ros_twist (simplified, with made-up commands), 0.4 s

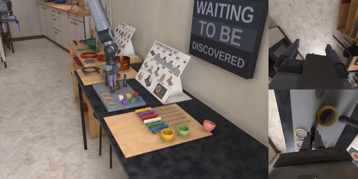R 15 -721 78, 0 0 -100, 94 -35 0, 15. L 181 349 261, 0 0 -100, 50 -87 0, 94. Base. Camera -1086 -1457 633, 80 43 -41, 47 -88 1

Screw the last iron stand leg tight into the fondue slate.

right_twist: {linear: {x: 0.000, y: 0.000, z: 0.000}, angular: {x: 0.00, y: 0.00, z: -2.16}}
right_gripper: {position: 0.008}
left_twist: {linear: {x: 0.000, y: 0.000, z: 0.000}, angular: {x: 0.00, y: 0.00, z: 0.00}}
left_gripper: {position: 0.094}
cmd_vel: {linear: {x: 0.000, y: 0.000}, angular: {z: 0.000}}
